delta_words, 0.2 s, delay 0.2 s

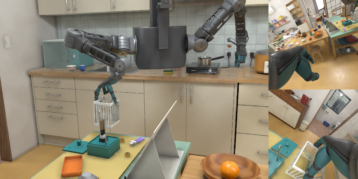R -169 409 1473, -1 100 0, -92 -1 39, 96, tips 15 -13 123, 23 105 125, 6 103 125, -10 43 56. L 703 313 1930, -17 98 1, 6 0 100, 23, tips 15 -20 124, 15 -73 125, 7 -43 74, -10 -40 66. Base. Camera 644, -1 23 97, 100 3 0

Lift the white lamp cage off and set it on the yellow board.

R right 1 down 87 away 1 tipright 1 close 9t500516504i500491503m500492501r500499501 L right 0 open 1t500500500i500500499m500500500r499500500 B500500500
